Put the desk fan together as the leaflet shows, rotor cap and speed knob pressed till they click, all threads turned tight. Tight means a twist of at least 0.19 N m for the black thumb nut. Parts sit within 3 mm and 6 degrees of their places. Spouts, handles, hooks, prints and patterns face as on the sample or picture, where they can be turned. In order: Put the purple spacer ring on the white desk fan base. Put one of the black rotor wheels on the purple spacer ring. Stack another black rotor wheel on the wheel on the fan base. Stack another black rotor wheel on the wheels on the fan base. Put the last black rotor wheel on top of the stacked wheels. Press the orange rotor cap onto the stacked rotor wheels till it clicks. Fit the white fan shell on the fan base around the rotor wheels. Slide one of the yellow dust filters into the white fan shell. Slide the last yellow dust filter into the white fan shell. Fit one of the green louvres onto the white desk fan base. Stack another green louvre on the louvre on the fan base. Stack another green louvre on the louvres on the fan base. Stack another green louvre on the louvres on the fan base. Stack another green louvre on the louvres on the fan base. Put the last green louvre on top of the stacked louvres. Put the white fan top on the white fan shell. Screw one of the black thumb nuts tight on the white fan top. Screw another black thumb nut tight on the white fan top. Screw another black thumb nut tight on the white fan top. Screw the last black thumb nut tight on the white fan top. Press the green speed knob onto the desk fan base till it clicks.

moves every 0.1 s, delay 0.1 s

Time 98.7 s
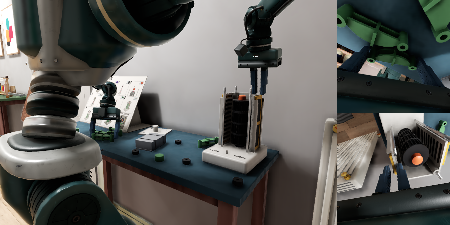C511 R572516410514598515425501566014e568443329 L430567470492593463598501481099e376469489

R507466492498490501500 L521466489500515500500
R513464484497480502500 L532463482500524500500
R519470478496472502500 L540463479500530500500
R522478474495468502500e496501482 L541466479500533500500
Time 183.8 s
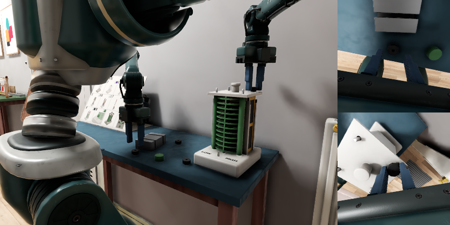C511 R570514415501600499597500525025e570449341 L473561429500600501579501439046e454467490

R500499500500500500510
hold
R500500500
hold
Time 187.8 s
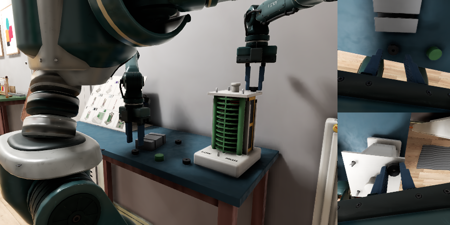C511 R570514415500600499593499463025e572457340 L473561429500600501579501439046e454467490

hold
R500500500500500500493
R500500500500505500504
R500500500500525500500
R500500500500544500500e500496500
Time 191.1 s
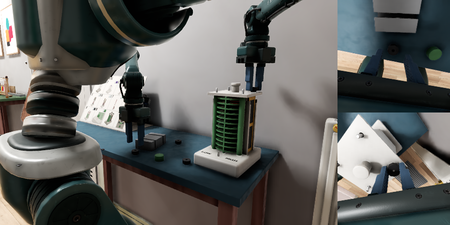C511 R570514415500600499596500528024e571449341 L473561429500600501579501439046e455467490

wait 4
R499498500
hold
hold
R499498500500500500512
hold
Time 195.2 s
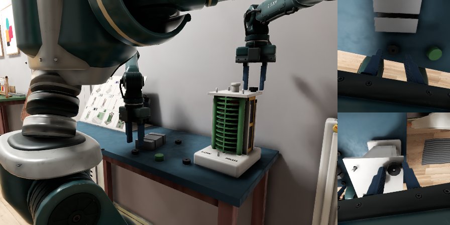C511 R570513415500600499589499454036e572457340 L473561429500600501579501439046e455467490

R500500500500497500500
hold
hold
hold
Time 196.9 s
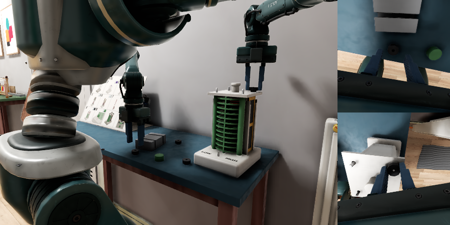C511 R570514415500600499593499463025e572457340 L473561429500600501579501439046e455467490

R500500500500551500500e499494501
R500500500500554500500
R500500500500555500500
R500500500500555500500
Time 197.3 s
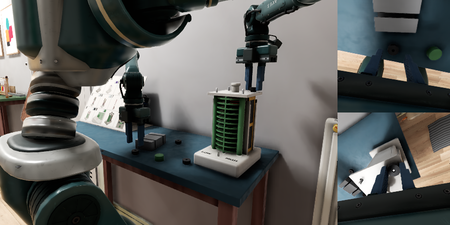C511 R570514415501600499552499415025e571456340 L473561429500600501579501439046e454467490

R500500500500554500500
R500500500500554500500
R500500500500555500500
R500500500500556500500e500497500
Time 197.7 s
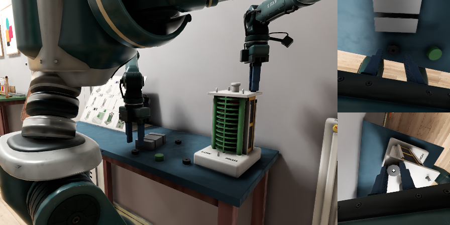C511 R570514415501600499475499403025e571456340 L473561429500600501579501439046e454467490

R500500499500555500500
R500500499500555500500
R500500499500555500500e499495500
R500500499500554500500
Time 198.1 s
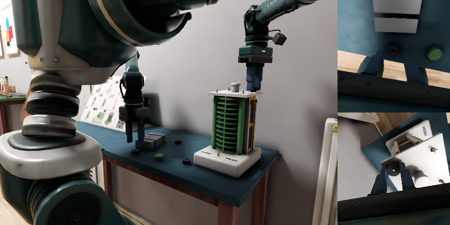C511 R570514415501600499412500452025e571455340 L473561430500600501579501439046e454467490

R500500499500555500500
R500500499500555500500
R500500499500555500500
R500500499500555500500
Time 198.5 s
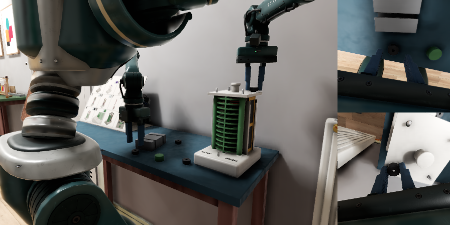C511 R570514415500600499405501530025e571454340 L473561429500600501579501439046e454467490

R499500499500554500500
R499500499500555500500e499493501
R500500500500555500504
R500500500500555500500
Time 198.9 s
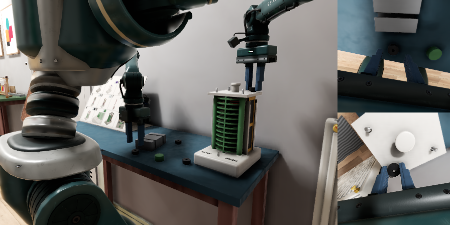C511 R569514415500600499456501590024e571452340 L473561429500600501579501439046e454467490

R500500500500493500500
hold
hold
hold
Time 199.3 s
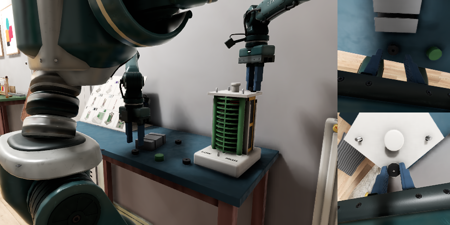C511 R569514415500600499470501595024e571452340 L473561429500600501579501439046e454467490

hold
R500500500500504500500
R500500500500509500500
R500500500500508500500
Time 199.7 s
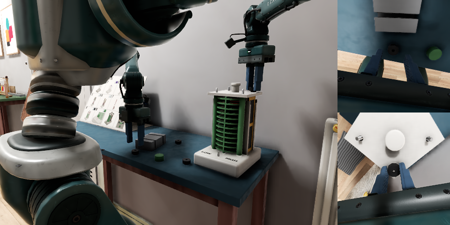C511 R569514415500600499472501596024e571452340 L473561429500600501579501439046e454467490

hold
hold
R500500500500501500512 L500510501e495514502
L500520501e491527503
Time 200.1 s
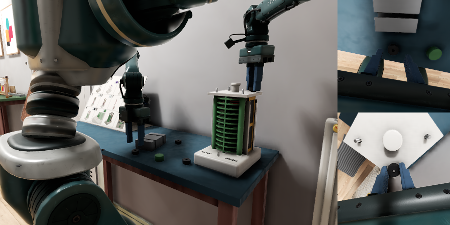C511 R569514415500600499476501597025e571452340 L473561429500600501579501439046e454467490

L500521501e489532501
L501516501e489524502
L500509501e492515501
hold
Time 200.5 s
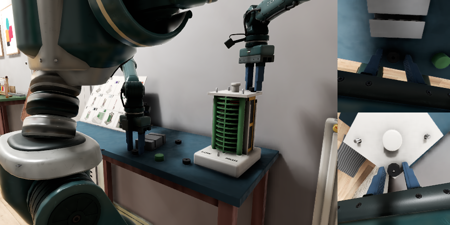C511 R569514415501600499476501597036e571452340 L473569430500600501579501439046e450478491

hold
hold
L501500500501500500460
L500500500501500500460
L500500500500500500460
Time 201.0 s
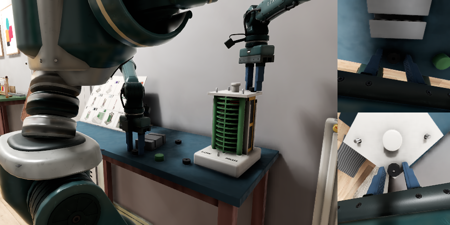C511 R569514415501600499477501597036e571452340 L473569430500600502579501439043e450479491

L500500500500500500467
hold
hold
hold
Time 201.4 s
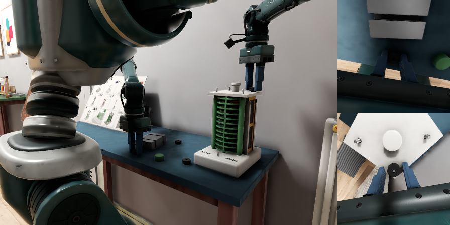C511 R569514415501600499477501597036e571452340 L473569430500600502579502439026e450479491

hold
R501488499500497500500 L501488500500498500500
R502476497500491500500 L503474499500496500500
R505471490500478500500e498488489 L510459497499491500500e501475503
R509474482500466500500e498491483 L520450496500485500500e507469501
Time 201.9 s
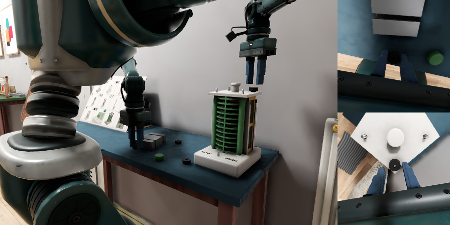C511 R570507414501600499467501594036e571451340 L474562430500600502582501442026e449476492

R512480478500461500500e498497479 L529449494500481500500e511471496
R513486477500459500500e498501479 L534453492500479500500e516475494
R512489478500459500500e498502480 L538457492500476500500e518478490
R511491479500458500500e498502482 L541459491500475500500e520480487
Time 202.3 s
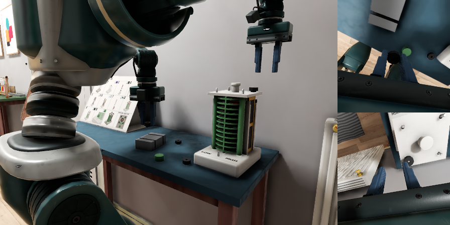C511 R575499405500600499421500561036e570449331 L487540427500600502595500468026e454464491

R511493479499458500500 L543462490499474500500e521481484
R511493479500458500500 L545463490499473500500e522483482
R511494479500458500500 L546465490500474500500
R511495480500458500500 L546466490500475500500
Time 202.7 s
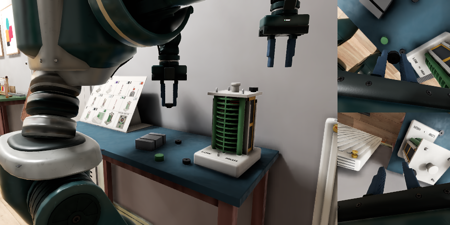C511 R580496396500600500400500504036e569450323 L505523423500600500600500507026e462456484

R512496479500458500500 L547467490500476500500
R512495478500459499500 L548468490500477499500
R512497477500459499500 L550470489500479499500
R513499476499458500500 L550475489500482499500
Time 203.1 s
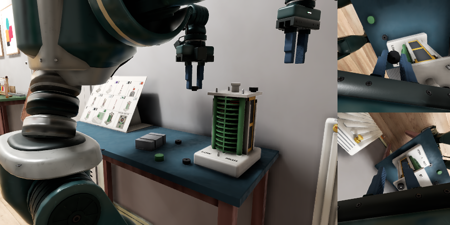C511 R585494386500600499416500446036e568452316 L525509418499600500591500541026e472450474

R515504474499458500500e494504483 L539489492500487499500
R514508474500460500500 L524502496500493499500
R509511481500470500500 L510506499500497499500
R504512491500482500500
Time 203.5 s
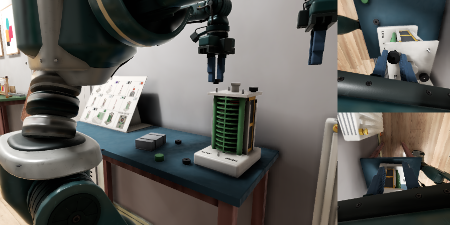C511 R591496375500600499460499408036e565455308 L539505415500600500583500556026e481448463

R502508497500491500500 L500501500500500500500
R501503499
hold
hold
hold
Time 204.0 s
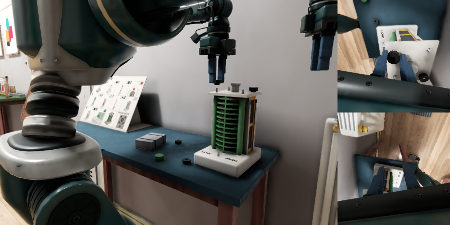C511 R591499374500600499471499404036e564456306 L540506415500600500583500556026e481449462

L500502500500498500500
L500504500501496500500
L500505500
L500505499
L500505499
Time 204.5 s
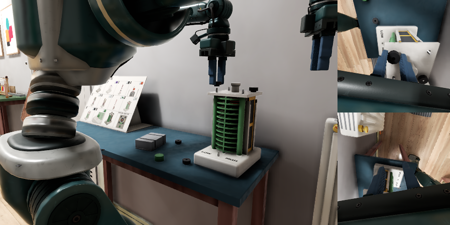C511 R591499374500600499471499404036e564456306 L540507415500600501581500559026e481449462

L500506500
L500506500
L500506500
L500506500
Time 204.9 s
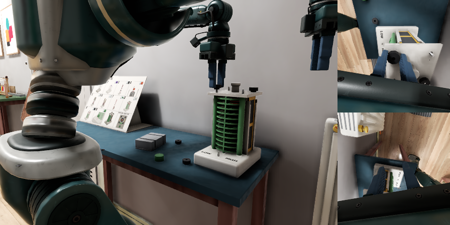C511 R591499374500600499471499404036e564456306 L540510415500600501581500559026e482450462

L500504500
L500502500
hold
hold
L500502500500504500500
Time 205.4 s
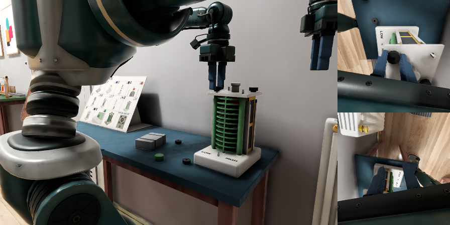C511 R591499374500600499471499404036e564456306 L540511415500600501581500559026e482451462

L500502501500522500500
L500501501500540500500
L500501501500548500500
L500501500500548500500
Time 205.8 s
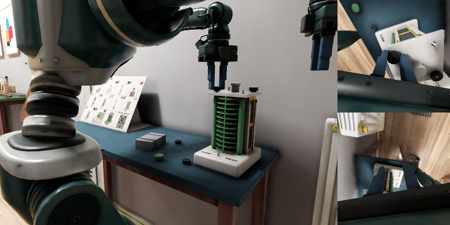C511 R591499374500600499471499404036e564456306 L540511415500600500597500524026e482452462

L500501500500549500500
L500501500500550500500
L500501500500549500500
L500502500500549500500
